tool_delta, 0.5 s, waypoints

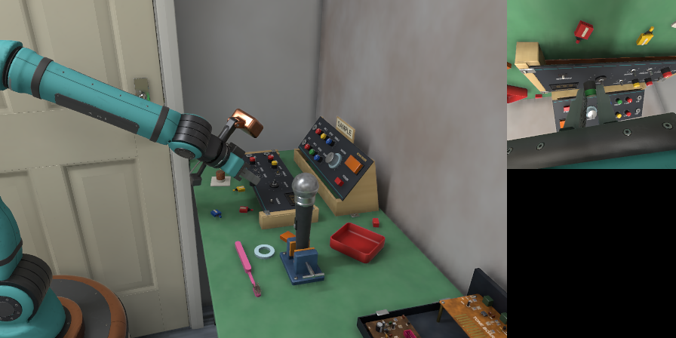R -8 473 917, 62 68 39, -54 0 84, 16. Camera 571, 0 44 90, 100 1 0

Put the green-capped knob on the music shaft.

R449612559497499497484
